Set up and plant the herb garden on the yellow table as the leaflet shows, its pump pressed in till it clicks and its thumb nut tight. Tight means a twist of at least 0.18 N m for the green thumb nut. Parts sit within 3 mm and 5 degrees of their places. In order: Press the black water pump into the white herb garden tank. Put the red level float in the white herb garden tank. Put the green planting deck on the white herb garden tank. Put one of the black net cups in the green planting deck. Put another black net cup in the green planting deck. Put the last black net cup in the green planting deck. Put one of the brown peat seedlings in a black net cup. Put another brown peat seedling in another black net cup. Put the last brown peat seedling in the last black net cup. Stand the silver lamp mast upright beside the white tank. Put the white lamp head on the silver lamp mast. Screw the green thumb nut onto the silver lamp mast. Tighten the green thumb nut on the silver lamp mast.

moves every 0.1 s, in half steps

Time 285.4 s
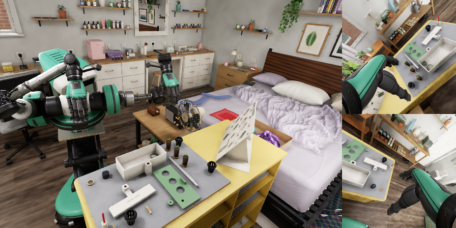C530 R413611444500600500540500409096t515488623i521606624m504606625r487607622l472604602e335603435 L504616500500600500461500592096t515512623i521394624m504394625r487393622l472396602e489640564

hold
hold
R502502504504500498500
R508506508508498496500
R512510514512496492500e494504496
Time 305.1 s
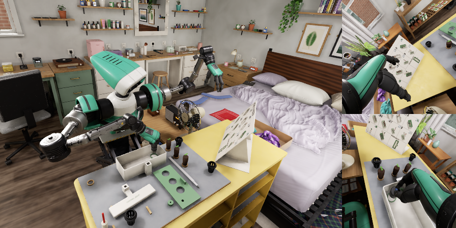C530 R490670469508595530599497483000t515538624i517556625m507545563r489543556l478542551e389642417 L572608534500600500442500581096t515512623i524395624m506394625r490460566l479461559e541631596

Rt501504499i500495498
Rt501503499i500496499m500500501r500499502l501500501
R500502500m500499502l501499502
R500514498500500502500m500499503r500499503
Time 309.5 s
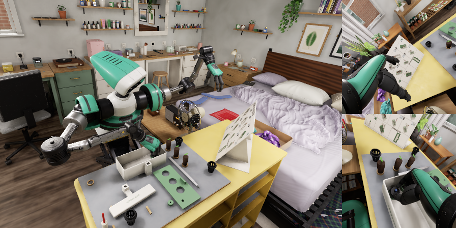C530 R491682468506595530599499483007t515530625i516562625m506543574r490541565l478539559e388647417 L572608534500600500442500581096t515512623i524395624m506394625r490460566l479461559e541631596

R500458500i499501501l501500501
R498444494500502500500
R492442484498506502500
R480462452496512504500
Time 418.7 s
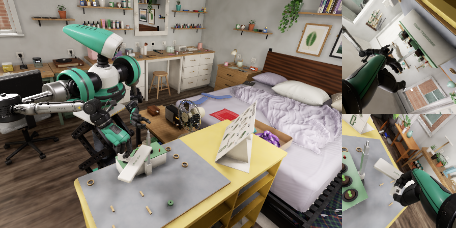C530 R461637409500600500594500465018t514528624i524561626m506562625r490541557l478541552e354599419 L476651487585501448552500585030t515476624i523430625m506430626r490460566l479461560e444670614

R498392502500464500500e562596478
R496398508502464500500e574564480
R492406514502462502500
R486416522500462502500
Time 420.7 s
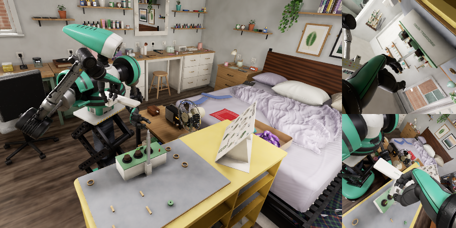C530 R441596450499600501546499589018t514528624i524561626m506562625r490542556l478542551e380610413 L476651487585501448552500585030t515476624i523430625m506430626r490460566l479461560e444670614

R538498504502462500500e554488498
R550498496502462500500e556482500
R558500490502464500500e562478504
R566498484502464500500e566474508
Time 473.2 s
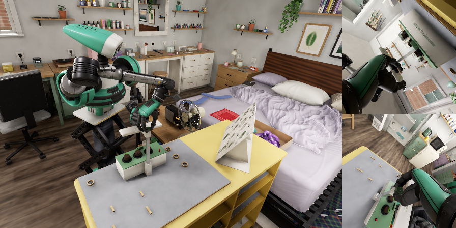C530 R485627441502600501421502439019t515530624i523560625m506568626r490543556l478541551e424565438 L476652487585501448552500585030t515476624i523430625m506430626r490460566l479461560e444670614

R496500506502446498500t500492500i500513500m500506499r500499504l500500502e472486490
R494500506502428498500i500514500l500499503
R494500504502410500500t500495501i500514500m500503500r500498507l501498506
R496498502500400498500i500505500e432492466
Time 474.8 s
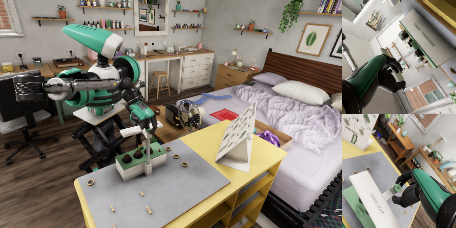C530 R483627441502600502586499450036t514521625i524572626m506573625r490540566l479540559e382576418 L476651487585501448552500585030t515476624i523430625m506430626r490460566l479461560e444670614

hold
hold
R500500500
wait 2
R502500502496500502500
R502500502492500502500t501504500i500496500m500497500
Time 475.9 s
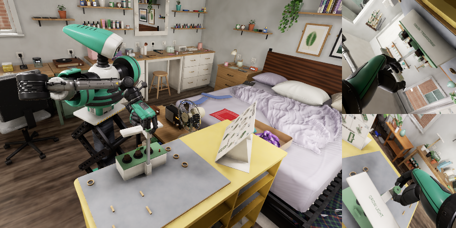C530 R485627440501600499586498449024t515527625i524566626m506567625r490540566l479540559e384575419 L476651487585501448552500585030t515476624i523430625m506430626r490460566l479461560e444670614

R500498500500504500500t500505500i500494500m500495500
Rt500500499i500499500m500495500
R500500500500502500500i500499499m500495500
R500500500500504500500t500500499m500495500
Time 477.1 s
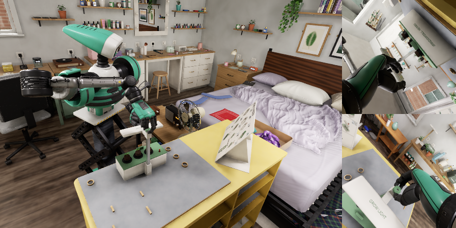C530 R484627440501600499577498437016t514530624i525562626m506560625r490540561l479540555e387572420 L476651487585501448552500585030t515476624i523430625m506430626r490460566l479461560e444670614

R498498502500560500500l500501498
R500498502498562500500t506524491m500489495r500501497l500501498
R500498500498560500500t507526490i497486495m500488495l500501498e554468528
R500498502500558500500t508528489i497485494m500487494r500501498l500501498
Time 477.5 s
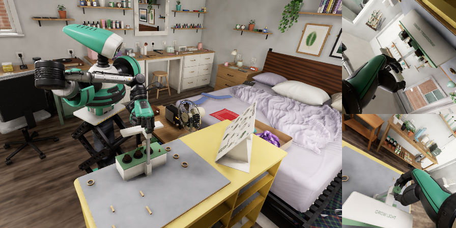C530 R485627440501600499538499407015t512531624i524561626m506561625r490541558l478541552e397566425 L476651487585501448552500585030t515476624i523430625m506430626r490460566l479461560e444670614

R498498502500558500500
R498498502498558500500t510527490m499486493r499501499l500501499
R500498502498556500500e550486530
R500498502500548500500
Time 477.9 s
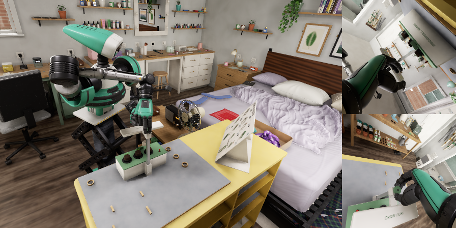C530 R485627440501600499497499400015t510531624i524561625m507561625r490542557l478542551e408563430 L476652487585501448552500585030t515476624i523430625m506430626r490460566l479461560e444670614

R500498502500536500500t512527489i498486495r500502499
R498498502500520500500
R498498502
Rt514527489m499484492
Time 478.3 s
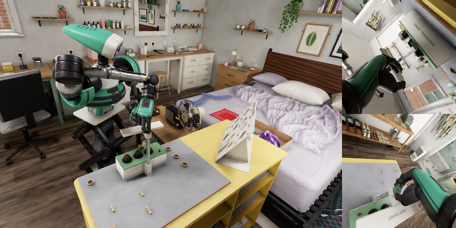C530 R485627440501600499484499401015t510531623i525561626m507562625r490543556l478542551e411562432 L476651487585501448552500585030t515476624i523430625m506430626r490460566l479461560e444670614

hold
R500498502500504500500
R500498502502520500500t514527489i496485494
R500498502502536500500
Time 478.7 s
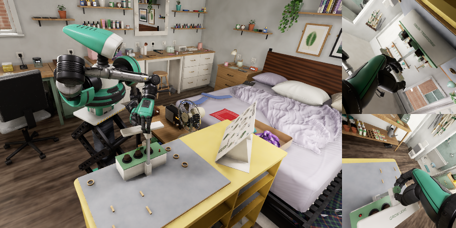C530 R484627440501600500475500403015t511531624i525561626m508562625r490543556l478542551e413562433 L476651487585501448552500585030t515476624i523430625m506430626r490460566l479461560e444670614

R502498502502544500500t515527489
R502498502500544500500e530500518
R500498502500528500500t516527489
R500498502
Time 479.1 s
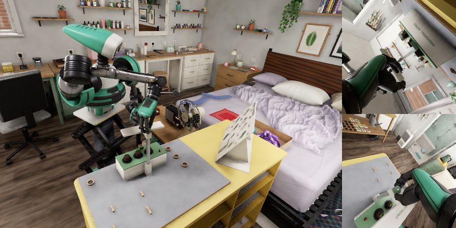C530 R485627440501600500453500412015t511531624i524561626m508562625r490543556l478542551e418563436 L476651487585501448552500585030t515476624i523430625m506430626r490460566l479461560e444670614

Rt517528488
R500498502500502500500
hold
R500498502500504500500t518528488m497483491
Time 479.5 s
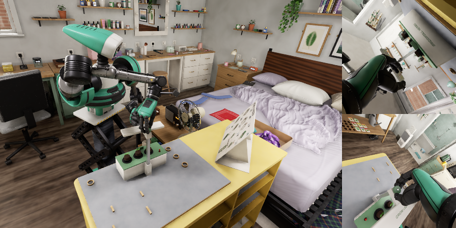C530 R485627440501600500452500412015t511531624i524561626m508562625r490543556l478542551e418563436 L476651487585501448552500585030t515476624i523430625m506430626r490460566l479461560e444670614

R500498502502516500500
R502498502502530500500
R502500502500536500500m500485493
R502500502500534500500
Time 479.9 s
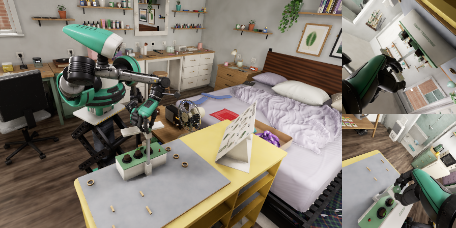C530 R485628441501600500436501423014t511532623i526562626m505561625r490543556l478542551e421564437 L476651487585501448552500585030t515476624i523430625m506430626r490460566l479461560e444670614

R500500500500522500500
Rt517527489i494483493
hold
Rt511526489i495483493
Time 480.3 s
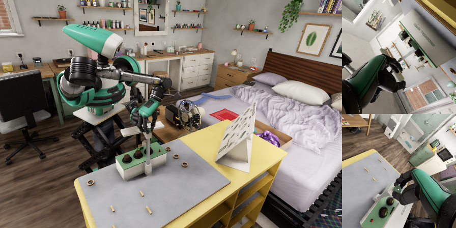C530 R485628440501600500432501427014t520532624i526561626m506562625r490543556l478542551e422565437 L476651487585501448552500585030t515476624i523430625m506430626r490460566l479461560e444670614

Rt508525490m500485493
R498498502502500500500t507522491i495484494m500486494
R498500502502490500500t505519493i495486495m500488495
R498500502502478500500t504516495i496488496m500489496
R498500502502470500500t503514495i496489496m500490496
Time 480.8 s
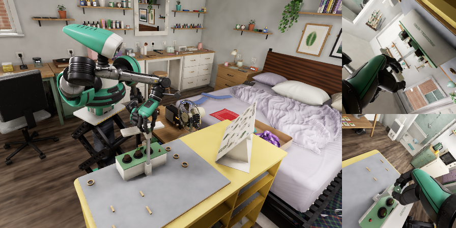C530 R485628440501600501438501421015t521532624i525561626m505562625r490543556l478542551e421564437 L476651487585501448552500585030t515476624i523430625m506430626r490460566l479461560e444670614

R498500502502470500500t502513496i497490496m500491496e482490496
R498500502500482500500t500512496i497491497m500493497
R500500502500494500500t499512497i498492497
Rt498511497m501494498
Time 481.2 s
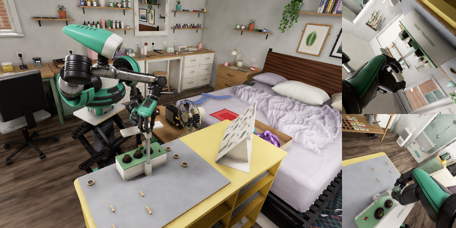C530 R485628441501600501450501413015t522531624i524561625m505561624r490543556l478542551e418563436 L476651487585501448552500585030t515476624i523430625m506430626r490460566l479461560e444670614

Rt497511497i498493498
R498500500500498500500t497507498i499495499m501496499
R498500498500488500500t496507498i499496499
R498500498500478500500
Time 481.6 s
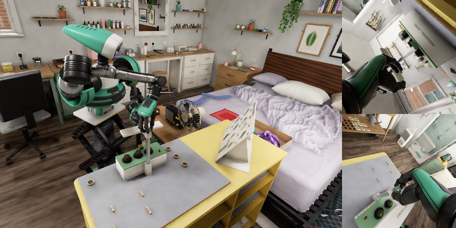C530 R485628441501600501454502411016t520530624i524561625m505561625r490543556l478542551e417563436 L476651487585501448552500585030t515476624i523430625m506430626r490460566l479461560e444670614

R498500498500482500500
hold
Rt495508498m500495498
Rt494509498i499495499
R500500502500498500500t494511497i499495498m500494497
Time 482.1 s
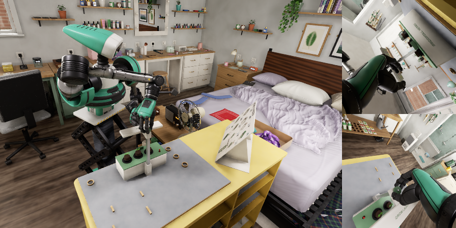C530 R484627440501600501461501408016t520530624i524561625m505561625r490543556l478542551e416563435 L476651487585501448552500585030t515476624i523430625m506430626r490460566l479461560e444670614

R500500502500486500500t494511497
R500500500500476500500t493511497
R498498500500482500500
R498498502500492500500
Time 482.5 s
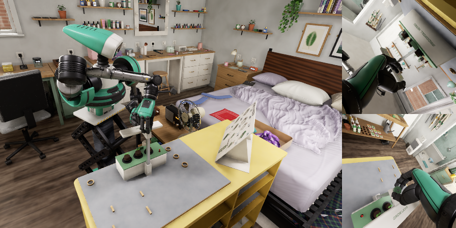C530 R484627440501600501472501404016t520530624i524561625m505561624r490543556l478542551e414563433 L476651487585501448552500585030t515476624i523430625m506430626r490460566l479461560e444670614

Rt491510497
hold
R500498502500498500500
R500500502500488500500
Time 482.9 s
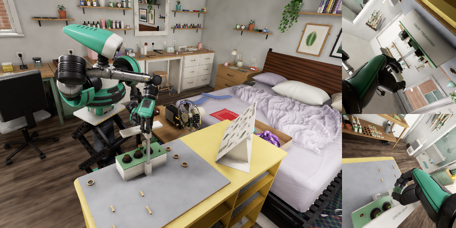C530 R485627440501600501473501404016t520530624i524562625m505561624r490543556l478542551e414563433 L476651487585501448552500585030t515476624i523430625m506430626r490460566l479461560e444670614

R498500502500478500500t494507498i499496499m501496499
R498498502500482500500t497502500i500498500m500499500
R498498502500490500500t499499500i500500499m500501500
R500500502500494500500t498498500i500501500m500502500
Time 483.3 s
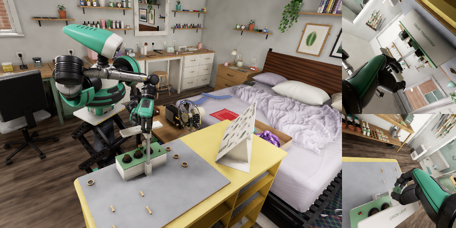C530 R484627441501600501484501401018t522529624i524563625m505562625r490543556l478542551e412563432 L476651487585501448552500585030t515476624i523430625m506430626r490460566l479461560e444670614

R500500500500496500500t498498500i500502500m500502500
R500500500500496500500t498497500i500502500m500503500
R500500500500496500500t498494500i500506500m500507500r500499501l500499501
Rt496490500i500509500m500511500r500500503l500500503
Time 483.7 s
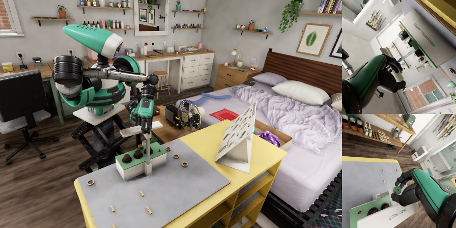C530 R485627441501600501486501401027t520525624i524567625m505567625r490543556l478541551e411563432 L476651487585501448552500585030t515476624i523430625m506430626r490460566l479461560e444670614

Rt496493500m501509500r500498506l500499504
Rt496497500r500499503l501497504
Rr500498506l501498505
R500494500t498499500i500502500m500502501r500499505l500500503
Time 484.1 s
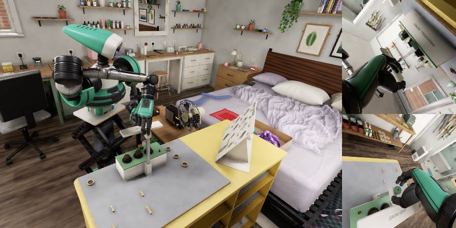C530 R485627441501600501486501401039t516520624i524573626m506574625r490541561l478539556e411563432 L476651487585501448552500585030t515476624i523430625m506430626r490460566l479461560e444670614

R500474500500496500500t499493500i500507500m500507501l500501503
R500456506500490500500t499487500i500513500m500512500l500500502e484482506
R500462524500480500500t500486500i500514500m500513500r500500501
R502480544500470500500
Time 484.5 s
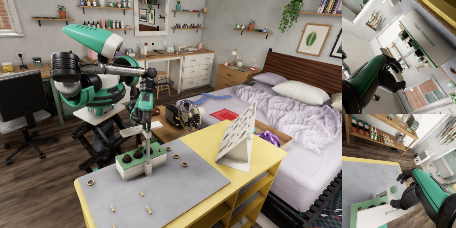C530 R485621443501600501495501400061t515509625i524585626m506585625r490540566l478539559e409560433 L476651487585501448552500585030t515476624i523430625m506430626r490460566l479461560e444670614

R504494554500464500500
R504500556500462500500
R504506554502464498500
R502516546502464498500e494498498
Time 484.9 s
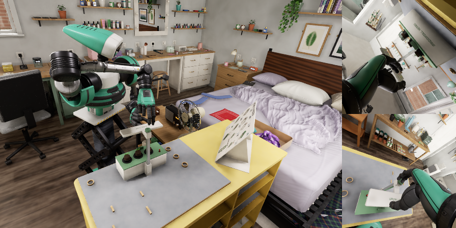C530 R485621456501600501525501403069t515504625i524589626m506589626r490540566l478539559e408560433 L476651487585501448552500585030t515476624i523430625m506430626r490460566l479461560e444670614

R502532536500464500500
R502542528500464500500
R500544516502470500500
R500538506502478500500
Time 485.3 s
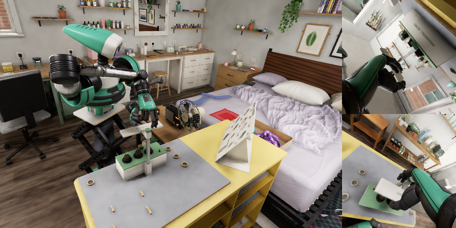C530 R486630461501600501548500412069t515504625i524589626m506589626r490540566l478539559e408562431 L476651487585501448552500585030t515476624i523430625m506430626r490460566l479461560e444670614

R498524502
hold
hold
hold
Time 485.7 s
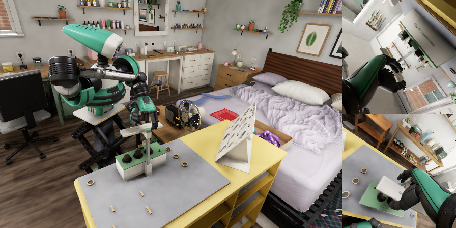C530 R486632461501600501550500413069t515504625i524589626m506589626r490540566l478539559e407563430 L476651487585501448552500585030t515476624i523430625m506430626r490460566l479461560e444670614

R500504500500498500500
R500512498500496500500t500503500i500498500m500497500
R500514498498496500500t500505500i500496500m500495500
R500512500
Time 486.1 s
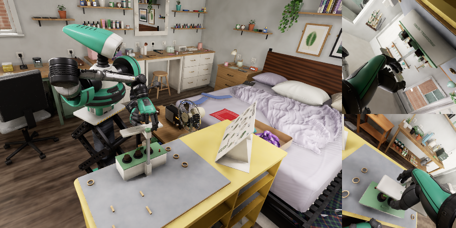C530 R486634461501600500552500415063t515507625i524587626m506585626r490540566l478539559e408564429 L476651487585501448552500585030t515476624i523430625m506430626r490460566l479461560e444670614

R500508500500498500500t500504500i500496500m500495500
R498506500t500504500i500496500m500495500
R498502500t500504500i500496500m500495500
Rt500504500i500496500m500495500
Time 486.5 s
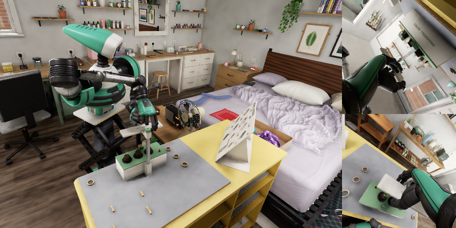C530 R485635461501600501553500415055t515511625i524583626m506580626r490540566l478539559e408565429 L476651487585501448552500585030t515476624i523430625m506430626r490460566l479461560e444670614

Rt500504500i500495500m500494500
Rt500504500i500495500m500494500
Rt500499500i500495500m500500499
Rt499500500i500499500m500498499
R498500500500498500500t500511499i499495499m500493498r500500499l501500499
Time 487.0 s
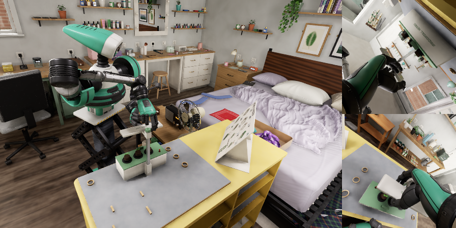C530 R486635461501600501553500415050t515513625i524578626m506578625r490540566l478539559e408565429 L476651487585501448552500585030t515476624i523430625m506430626r490460566l479461560e444670614

R498500500500494500500t501522496i499490498m500488497r500500497l501500497
R496498502500490500500t502530493i499485497m500484495
R494498502500488500500r500500497
R494498500500488500500i499484497m500483495r500500497l501500498
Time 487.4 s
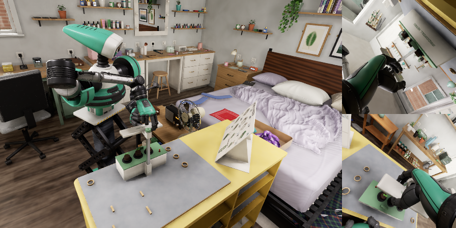C530 R485635460501600500559500419046t516516624i524578625m506577625r490540563l479539557e406565428 L476651487585501448552500585030t515476624i523430625m506430626r490460566l479461560e444670614

R494498500500486500500l501501498e484498496
R494498502500488500500t500528493r500500497l501501498
R494500504500490500500t498528493r500500497l500500498
hold
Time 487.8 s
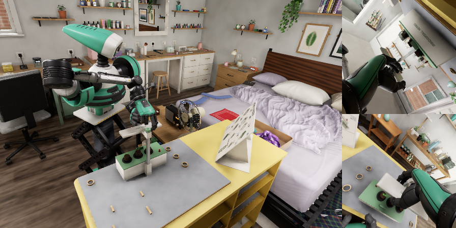C530 R484635460501600500564500424046t519516624i524578625m507576625r490540560l479540554e403565427 L476651487585501448552500585030t515476624i523430625m506430626r490460566l479461560e444670614

R498500502r500501497l500500498
hold
hold
Rt496528493r499501499l500501499
R498500502500496500500
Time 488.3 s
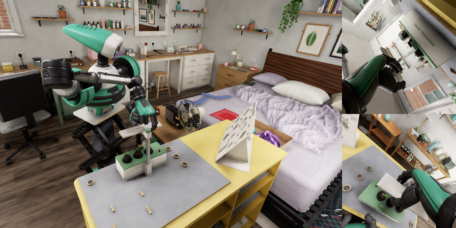C530 R484635460501600500564500424046t518516624i524578625m507576625r490541557l479541552e403565426 L476651487585501448552500585030t515476624i523430625m506430626r490460566l479461560e444670614

R496500502500490500500
R494500502500486500500t495528493r500501499l500501499
R494500504500486500500
R496500504498488500500t493528493r500501499
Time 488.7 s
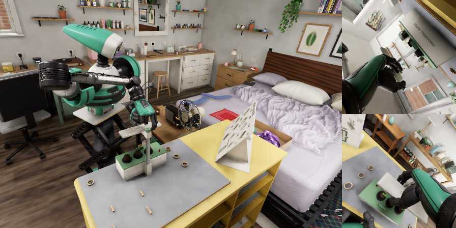C530 R484635460501600500570499428046t520516624i523578625m506576625r490542556l478542551e401566425 L476651487585501448552500585030t515476624i523430625m506430626r490460566l479461560e444670614

hold
R498500502500496500500t490528493m500485496
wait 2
Rt489528492r500501500
R500500504500502500500
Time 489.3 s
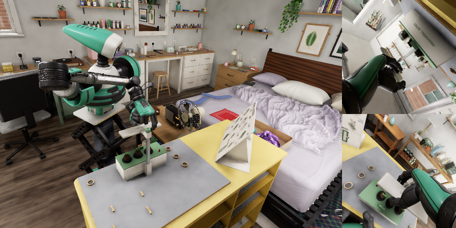C530 R484635460502600500570499429046t520516624i523578625m506576625r490543556l478542551e400567425 L476651487585501448552500585030t515476624i523430625m506430626r490460566l479461560e444670614

R504500504500512500500
R506500504500520500500t489528492i500484497
R508500506500520500500
R506500506500514500500t496514498i500492499m500491498
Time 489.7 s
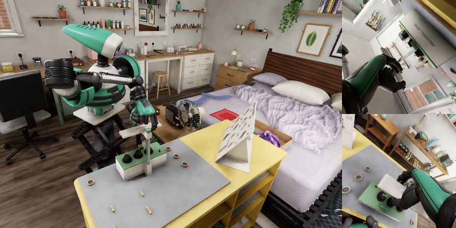C530 R485635460501600500559499419046t513516624i524577625m506577626r490543556l478542551e405565427 L476651487585501448552500585030t515476624i523430625m506430626r490460566l479461560e444670614

Rt504500500i499500500m500499500
R500498504t505499500i499502500m500500499
Rt504498500i500502500m500501500
R500498502t501498500i500502500m500501500
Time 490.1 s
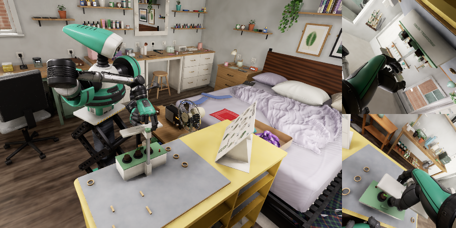C530 R485635461501600500557499418050t517514624i523580625m506579626r490543556l478542551e406565428 L476651487585501448552500585030t515476624i523430625m506430626r490460566l479461560e444670614

Rt500497500i500502500m500501500
Rt499493500i500508500m500508499r500498503l500499503
Rt499493500i500509500m500510499r500499503
Rt498495500i501506500m500508499r500498507l501498506
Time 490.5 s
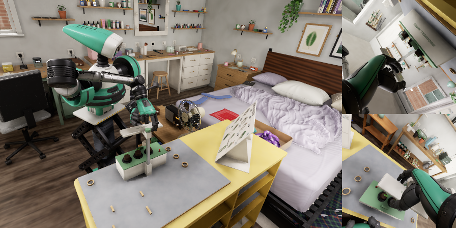C530 R485635461501600500558499418065t516507624i523589625m506587625r490542559l478541553e406565428 L476651487585501448552500585030t515476624i523430625m506430626r490460566l479461560e444670614

Ri501500500m500502500r500500504l500499503
Rr500499503l500500503
Rr500500502l500500502
hold
R500498500r500500502
Rr500500502l500500501
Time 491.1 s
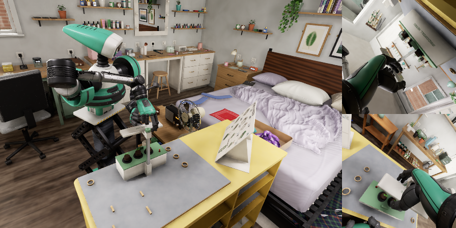C530 R485635461501600500558499418066t515506624i524587625m506588625r490541564l478540558e406565428 L476651487585501448552500585030t515476624i523430625m506430626r490460566l479461560e444670614

R500496500
R500486500500502500500r500499501
R500466500500504500500r500499501l501499501e494484510
R500444498500510500500t500507500i500495500m500494500
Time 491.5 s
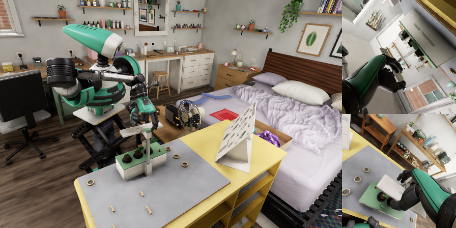C530 R485633461501600500557499418066t515506624i524587625m506588625r490540566l478540559e405563429 L476651487585501448552500585030t515476624i523430625m506430626r490460566l479461560e444670614

R498428496498520500500t500512500i500489500m500489500
R498432484498528500500t500513500i500488500m500488500
R498452466500532500500t500503500i499499500m500499500
R498474450500532502500t501512499i499495499m500495499r500501498l500500498
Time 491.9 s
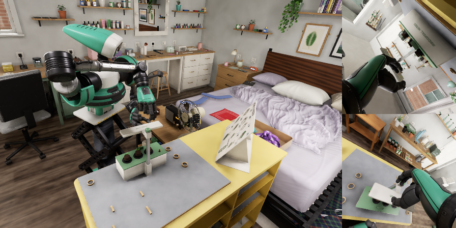C530 R485618457502600500540499408044t515518624i524577626m506577625r490540566l479539559e404559431 L476651488585500448552500585030t515476624i523430625m506430626r490460566l479461560e444670614

R496490438500532502500t500501500i500497500m500497500r500501500l500500501e494498500
R496502436500532500500t500504500l500501500
R496512444500532500500t501513497i500490499m500491498r500500498l500501499
R498524458500528500500t499499500i500499500m500499500r500499500l501500500
